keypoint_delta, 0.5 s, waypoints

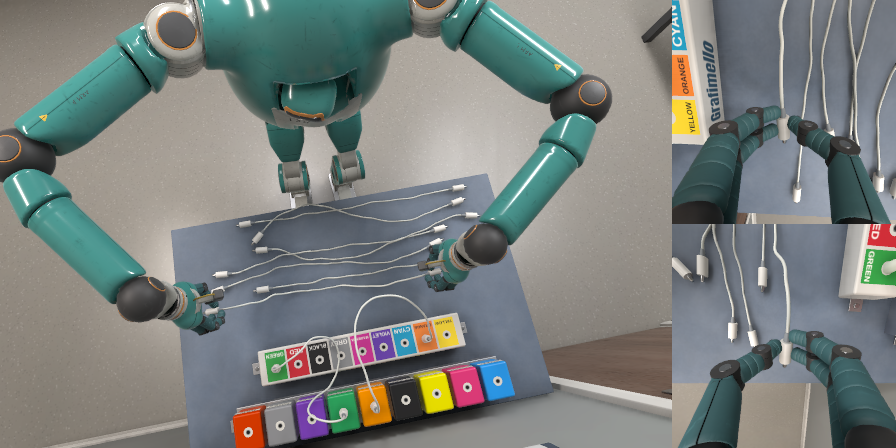R -262 891 51, 21 98 -1, 28 -7 -96, 7, tips 0 -10 145, 12 13 146, -12 14 147. L 218 930 137, -17 98 -6, -16 4 99, 7, tips 0 12 145, 12 -11 146, -12 -13 147. Base. Camera 992, 0 97 26, 100 0 0

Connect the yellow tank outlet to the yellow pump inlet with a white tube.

R580437459623438475614431488t500518491i500487495m500485494 L551460514409453431419454448t500482491i500513495m500515494 B500500500
